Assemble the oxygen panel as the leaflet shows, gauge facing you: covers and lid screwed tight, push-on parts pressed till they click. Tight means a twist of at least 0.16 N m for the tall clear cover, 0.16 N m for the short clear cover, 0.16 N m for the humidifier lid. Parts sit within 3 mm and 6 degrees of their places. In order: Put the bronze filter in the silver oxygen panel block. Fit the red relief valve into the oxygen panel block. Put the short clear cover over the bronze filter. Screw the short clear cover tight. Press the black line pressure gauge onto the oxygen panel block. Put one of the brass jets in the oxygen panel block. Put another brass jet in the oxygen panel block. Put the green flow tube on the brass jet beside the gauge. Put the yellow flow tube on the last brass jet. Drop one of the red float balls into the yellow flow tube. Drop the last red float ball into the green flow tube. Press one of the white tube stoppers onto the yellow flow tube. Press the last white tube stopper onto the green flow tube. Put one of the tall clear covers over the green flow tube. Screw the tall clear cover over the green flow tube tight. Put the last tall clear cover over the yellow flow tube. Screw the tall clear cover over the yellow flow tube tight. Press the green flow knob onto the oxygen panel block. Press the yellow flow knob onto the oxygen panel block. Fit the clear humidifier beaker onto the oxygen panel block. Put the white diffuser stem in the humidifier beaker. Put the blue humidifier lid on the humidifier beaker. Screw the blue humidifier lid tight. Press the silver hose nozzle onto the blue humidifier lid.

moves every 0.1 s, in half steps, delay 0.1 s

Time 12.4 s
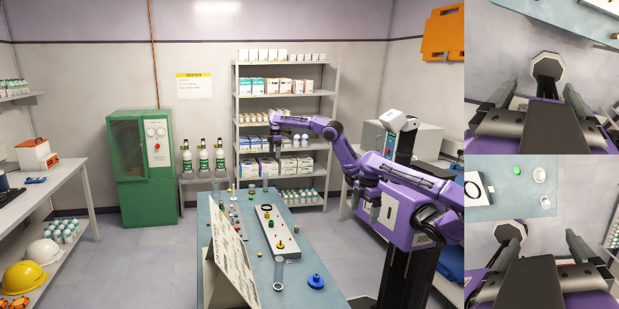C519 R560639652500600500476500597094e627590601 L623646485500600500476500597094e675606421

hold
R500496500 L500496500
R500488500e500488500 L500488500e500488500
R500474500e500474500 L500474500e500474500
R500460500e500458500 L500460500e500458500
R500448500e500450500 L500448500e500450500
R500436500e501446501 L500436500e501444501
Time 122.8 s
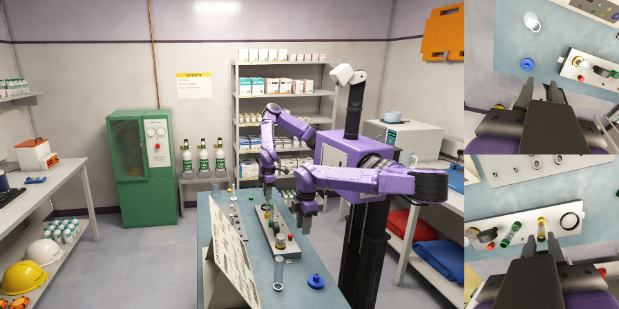C519 R540664561500600500487500599026e551571635 L562651470500600500475501597032e631585424

R453472510e503504517
R419494515500500500504e491522511
R387528519e477544503
R368554523e470554493
R360570526e465564484
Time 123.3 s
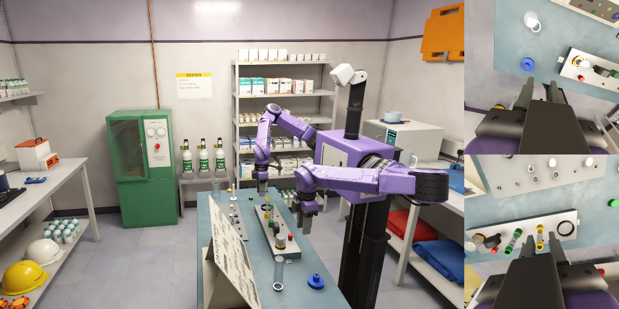C519 R526662563500600500487500599030e549576636 L562651470500600500475501597032e631585424

R360578526
R361582528499500501500
R364584525
R370586525e468582453
R378584522e472588449
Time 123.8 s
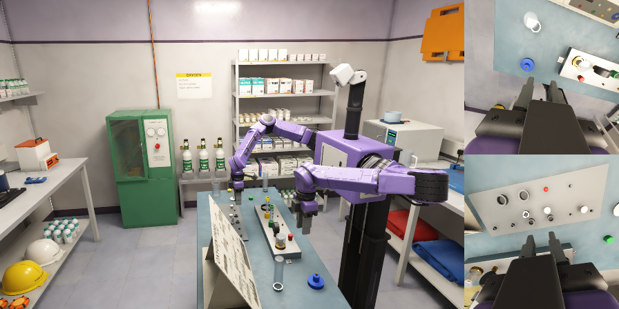C519 R497679569501600500487500599030e542590629 L562651470500600499475501597032e631585424

R405574518
R438558511
R469534505
hold
R497504500
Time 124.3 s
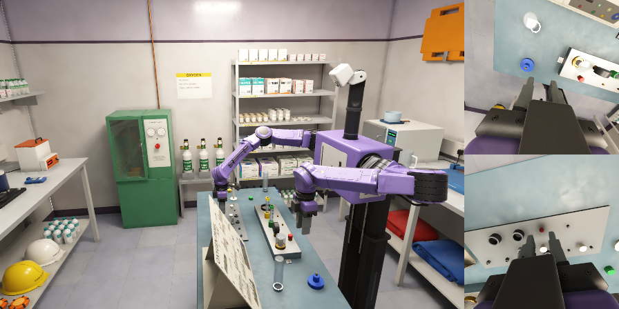C519 R481691572501600500487501599030e539602622 L561651470500600500475501597032e631585424

hold
hold
hold
R497516500
R496530499
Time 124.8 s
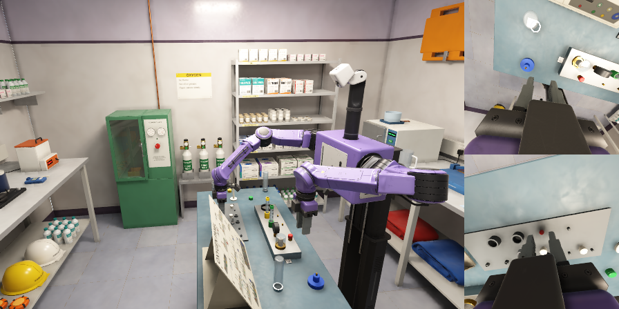C519 R481692572500600500487500599030e539602622 L562651470500600500475501597032e631585424

R497542500501500499500
R497542500
R500530500
hold
hold
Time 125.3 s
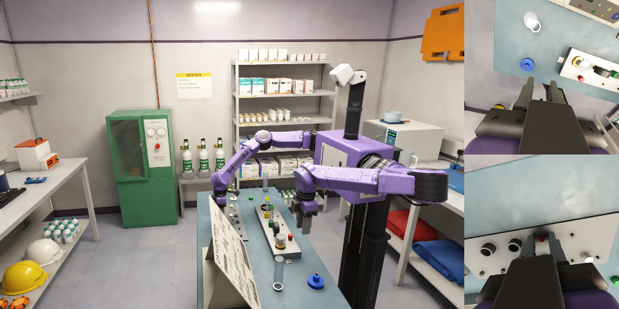C519 R480699572501600500487500599030e539606619 L562651470500600500475501597032e631585424

R500500500499500501470
hold
hold
hold
hold
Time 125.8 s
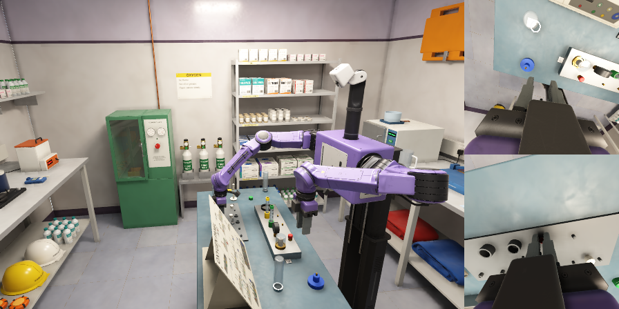C519 R480699571500600500487500599010e539606619 L562651470500600500475501597032e631585424

hold
R510478496
R524454487
R554428472e506440528
R582414458501500499500e511428531
R606408448e515418527
R618408443e518418518
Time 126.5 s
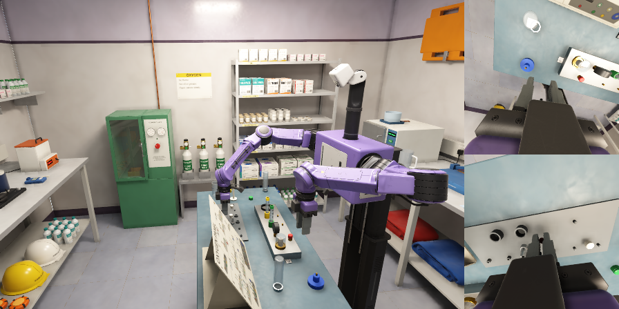C519 R487690568499600499487500599010e540598623 L562651470501600500475501597032e631585424

R622410441501500499500e520420509
R625414438e521424499
R623414437e523426489
R626418437e524430479
R628422436e527432473
